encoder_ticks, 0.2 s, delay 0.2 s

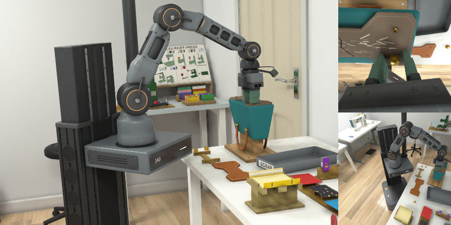R joints -48 21 99 -1 59 170, 369 338 239, 2 0 -100, 85 -53 1, 34. Torso joints 502. Base. Camera 1114 -1377 543, -54 82 -18, 84 54 -6
1504,2288,3176,2040,2721,3985,34,502,0,0,2048

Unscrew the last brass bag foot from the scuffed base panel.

1504,2288,3177,2042,2718,3830,0,502,0,0,2048
